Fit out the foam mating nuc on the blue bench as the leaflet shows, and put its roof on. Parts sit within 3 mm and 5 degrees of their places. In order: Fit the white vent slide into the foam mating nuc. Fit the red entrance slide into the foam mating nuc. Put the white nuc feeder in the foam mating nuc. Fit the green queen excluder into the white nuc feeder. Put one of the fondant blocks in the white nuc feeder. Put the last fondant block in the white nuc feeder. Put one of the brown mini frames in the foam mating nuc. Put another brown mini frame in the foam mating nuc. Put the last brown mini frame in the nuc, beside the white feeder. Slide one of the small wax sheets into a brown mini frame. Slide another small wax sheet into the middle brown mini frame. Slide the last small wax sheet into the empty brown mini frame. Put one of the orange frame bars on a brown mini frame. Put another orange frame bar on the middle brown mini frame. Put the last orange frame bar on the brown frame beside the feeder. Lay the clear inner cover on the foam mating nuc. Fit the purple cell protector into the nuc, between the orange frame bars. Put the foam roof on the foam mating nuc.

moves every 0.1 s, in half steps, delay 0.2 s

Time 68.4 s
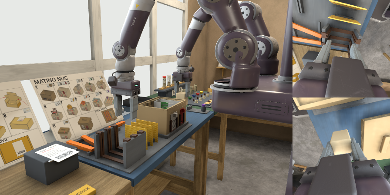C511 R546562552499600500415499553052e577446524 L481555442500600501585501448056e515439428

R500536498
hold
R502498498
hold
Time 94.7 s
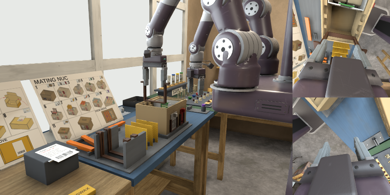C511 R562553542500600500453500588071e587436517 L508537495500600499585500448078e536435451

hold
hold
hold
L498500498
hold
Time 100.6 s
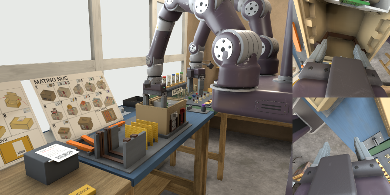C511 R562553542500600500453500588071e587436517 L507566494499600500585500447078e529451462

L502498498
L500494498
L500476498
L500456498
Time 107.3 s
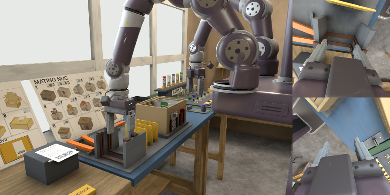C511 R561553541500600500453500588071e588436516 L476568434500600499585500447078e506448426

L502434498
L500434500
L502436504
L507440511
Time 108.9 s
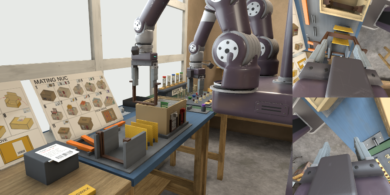C511 R562553541500600500453500588071e588436516 L498532475499600499585500448078e535430438

L547532583
L541558571
L529582550
L518594529
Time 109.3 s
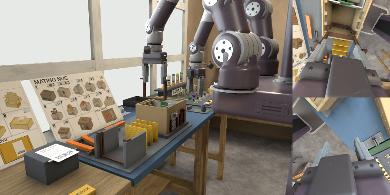C511 R562553541500600500453500588071e588436516 L508533495499600499585500448078e538434449

L509588513
L504570502
L502538498
hold
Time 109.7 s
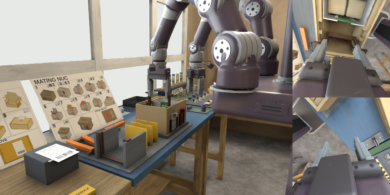C511 R562553542500600500453500588071e588436516 L513552503500600499585500447078e535445460

L500502498
hold
hold
L500498498
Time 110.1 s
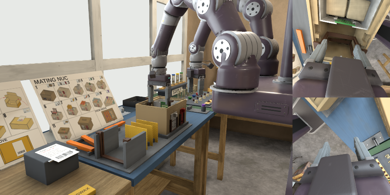C511 R562553541500600500453500588071e588436516 L513557503500600500585500448078e534448462

hold
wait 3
L498510496
L498520494498500502500
L498520494
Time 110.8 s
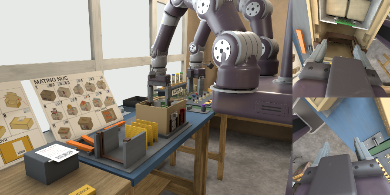C511 R562553542500600500453500588071e588436516 L513557503500600500585500448078e534448462

L498516496
L498518496
L500520498
L502518498
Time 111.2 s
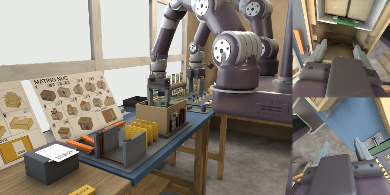C511 R562553542500600500453500588071e588436516 L512561502499600499585500448078e533450464

L502514498
hold
L500500498
hold
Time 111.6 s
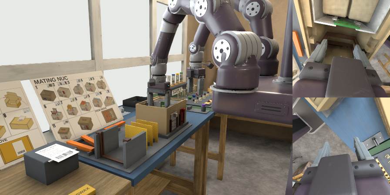C511 R562553542500600500453500588071e588436516 L512566502499600499585500448078e532453466

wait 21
L500498498500500500490
L500498498500500500490
L500498498500500500497
hold
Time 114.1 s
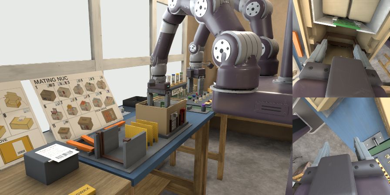C511 R562553542500600500453500588071e588436516 L512566502499600499585500448069e532453466

L500486498
L502464498
L499450492500500500490
L495448484500500500500
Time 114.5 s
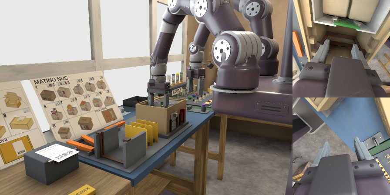C511 R562553542500600500453500588071e588436516 L512565502499600499585500448066e533453465

L482458465
L466478438
L453492415
L448496404
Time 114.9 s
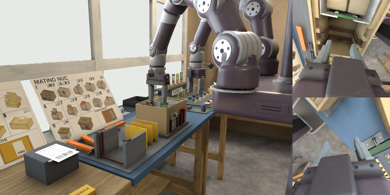C511 R562553542500600500453500588071e588436516 L509554497499600500585501448056e532444457

L446494400500500500500
L446494400
L447494398
L446494400
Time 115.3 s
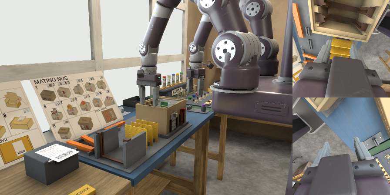C511 R562553541500600500453500588071e588436516 L500553479500600500585500447056e528441448

L446496400
L448496400
L447494398498500500500
L447494398
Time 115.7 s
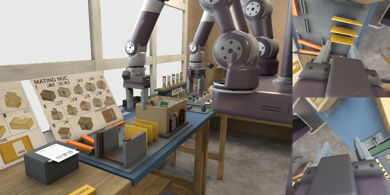C511 R562553541500600500453500588071e588436516 L488552458500600500585500448056e522438436

L448496402
L450496407
L459504423
L475518450
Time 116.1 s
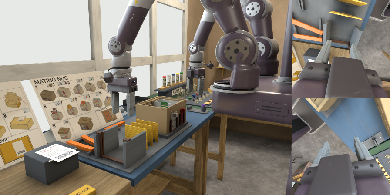C511 R562553541500600500453500588071e588436516 L477552437501600501585500448056e516438424

L488520473
L497512490
L500502498500500502500
hold
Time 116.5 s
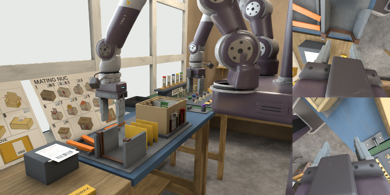C511 R561553541500600500453500588071e588436516 L471555425501600500585499448056e511441418

hold
L502522502
L502544504
L502552502
